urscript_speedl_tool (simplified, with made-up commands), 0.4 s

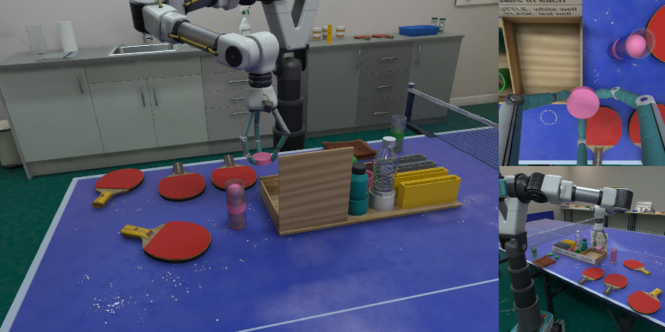R 19 431 932, 0 100 1, -95 0 31, 48, tips 0 -28 197, 27 17 199, -27 16 199. Base. Camera 576, -2 44 90, 100 4 0

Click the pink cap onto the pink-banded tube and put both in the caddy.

speedl(in_tool([0.203, 0.064, -0.023, 0.00, 0.01, 0.00]), a=5)
rq_move(207)
set_thumb([0.000, 0.000, 0.000])
set_index([0.000, 0.000, 0.000])
set_middle([0.000, 0.000, 0.000])
set_base([0.000, 0.000, 0.000])
